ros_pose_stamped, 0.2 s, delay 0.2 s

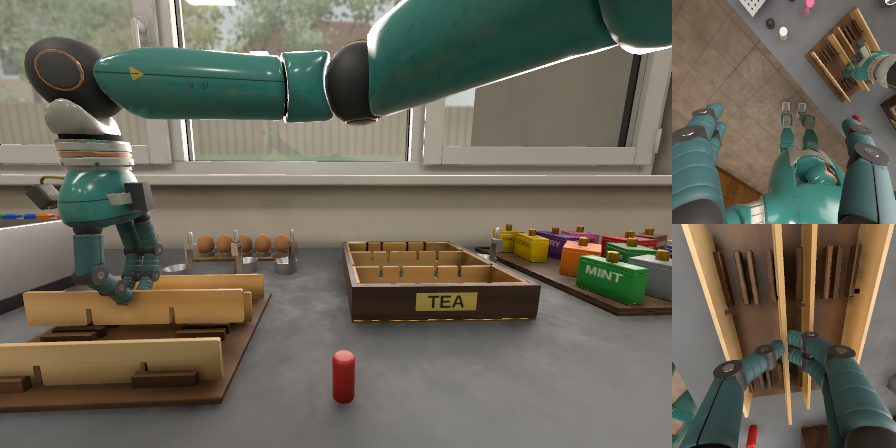R 556 -97 75, 6 -6 -100, 72 -69 8, 0, tips 0 -7 145, 12 9 146, -12 9 147. L 486 145 416, 0 0 -100, 0 -100 0, 126, tips 0 75 145, 12 -74 147, -12 -74 147. Base. Head -46 9. Camera 165 -67 205, 69 -71 -16, -72 -70 0
right_pose: {position: {x: 0.5559, y: -0.0966, z: 0.0747}, orientation: {x: 0.919, y: 0.391, z: 0.017, w: 0.038}}
right_gripper: {position: 0.0000}
right_thumb: {thumb_x: 0.0000, thumb_y: -0.0067, thumb_z: 0.1448}
right_index: {index_x: 0.0115, index_y: 0.0087, index_z: 0.1463}
right_middle: {middle_x: -0.0115, middle_y: 0.0088, middle_z: 0.1467}
left_pose: {position: {x: 0.4858, y: 0.1449, z: 0.4157}, orientation: {x: -1.000, y: -0.001, z: 0.001, w: 0.000}}
left_gripper: {position: 0.1261}
left_thumb: {thumb_x: 0.0000, thumb_y: 0.0751, thumb_z: 0.1454}
left_index: {index_x: 0.0115, index_y: -0.0741, index_z: 0.1465}
left_middle: {middle_x: -0.0115, middle_y: -0.0741, middle_z: 0.1465}
base: {forward: 0.0000, left: 0.0000, turn_left: 0.000}
head: {pan: -0.801, tilt: 0.161}

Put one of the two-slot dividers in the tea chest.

right_pose: {position: {x: 0.5473, y: -0.1195, z: 0.1601}, orientation: {x: 0.919, y: 0.391, z: 0.017, w: 0.038}}
right_thumb: {thumb_x: 0.0000, thumb_y: 0.0240, thumb_z: 0.1240}
right_index: {index_x: 0.0115, index_y: -0.0151, index_z: 0.1338}
right_middle: {middle_x: -0.0115, middle_y: -0.0167, middle_z: 0.1330}
left_pose: {position: {x: 0.4856, y: 0.1449, z: 0.4156}, orientation: {x: -1.000, y: -0.001, z: 0.001, w: 0.000}}
base: {forward: -0.0001, left: 0.0000, turn_left: 0.000}
